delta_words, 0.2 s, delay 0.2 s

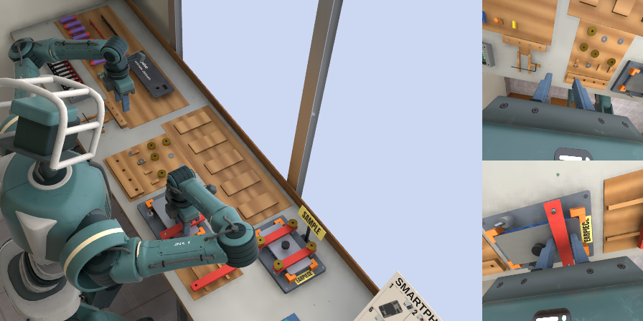R -88 1511 1017, 0 100 -1, 54 0 -84, 31. L -289 1374 1365, 1 100 0, 54 0 -84, 40. Base. Camera 1545, 4 77 64, 100 -5 0

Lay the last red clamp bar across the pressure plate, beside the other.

R right 9 up 22 near 14 L right 0 tipaway 0
